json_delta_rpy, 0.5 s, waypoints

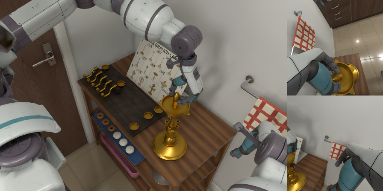R 565 -504 445, 0 35 -94, 100 2 1, 43, tips 21 15 153, 22 101 155, 9 55 93. L 606 -190 381, -17 42 -89, -33 83 45, 24, tips 22 -36 153, 34 -80 154, 9 -80 154. Base. Camera 61 -608 1117, 44 51 -74, 76 -65 0

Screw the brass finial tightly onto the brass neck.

{"right": {"position": {"x": -0.3, "y": 0.3, "z": -0.6}, "grip": 0.35, "thumb": {"thumb_x": 0.6, "thumb_y": 0.3, "thumb_z": 0.0}, "index": {"index_x": 0.0, "index_y": 0.6, "index_z": 0.0}, "middle": {"middle_x": 0.0, "middle_y": 0.0, "middle_z": -0.4}}, "left": {"position": {"x": -2.1, "y": 1.1, "z": -0.1}, "rotation": {"roll": 0.0, "pitch": 0.1, "yaw": -62.3}, "grip": 0.08, "thumb": {"thumb_x": -0.3, "thumb_y": -9.1, "thumb_z": -2.7}, "index": {"index_x": -1.2, "index_y": 4.8, "index_z": -1.0}, "middle": {"middle_x": -0.2, "middle_y": 4.4, "middle_z": -1.7}}}
